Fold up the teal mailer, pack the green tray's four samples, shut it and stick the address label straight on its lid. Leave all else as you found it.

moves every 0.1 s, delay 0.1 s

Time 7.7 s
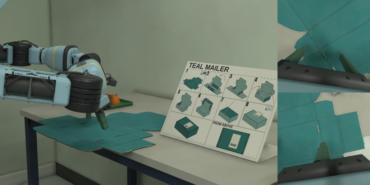C511 R463605630530592526565500424000e460557540 L449610689500600500486500401110e373547710

R437500492504500496500e498507509 L511520481500512500500
R437504496504500496500e497509519 L505518493500505500500
R437507499504500496500e494513530 L501513498
R437512501503500496500 L500512500
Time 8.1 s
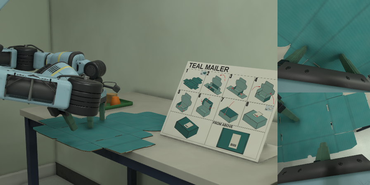C511 R436605627536588531565500424000e459560544 L453616681499600500470500405110e380551702

R443517504503500496500 L500511501
R469528510 L500511501
R496539515501500499500e491519510
R513544517e495515500
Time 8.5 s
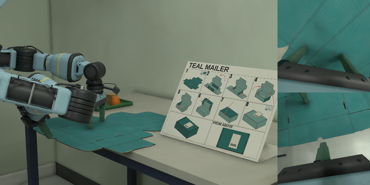C511 R417615630540585534565500424000e453570559 L453617681500600500470500405110e380552702

R517540516e496513496
R513524510
R505508504
R502501501
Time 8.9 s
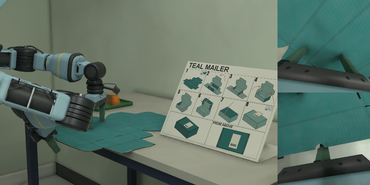C511 R422628635540585534565500424000e451575559 L453617681500600500470500405110e380552702

hold
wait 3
R502500500
hold
hold
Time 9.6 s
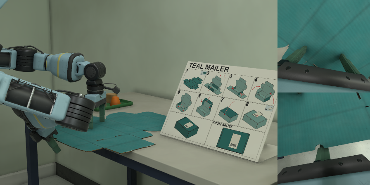C511 R422628635540585534565500424000e451575558 L453617681500600500470500405110e380552702

R502499501
R504488503
R505475504
R505468505499500501500e506481505
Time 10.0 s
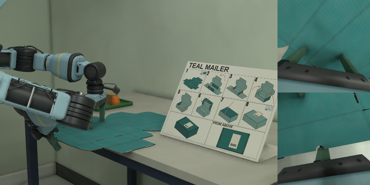C511 R423624636540585534565500424000e452574558 L453617681500600500470500405110e380552702

R506467506498500503500e506479505
R508466507496500505500e505478505
R511468509495500506500e504479505
R515473513495500506500e503481506
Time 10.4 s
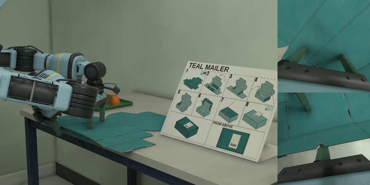C511 R425611638536588530565500424000e454566560 L453617681500600499470499405110e380552702

R520479517495500506500
R523486520496500504500
R526493522498500502500
R526504522
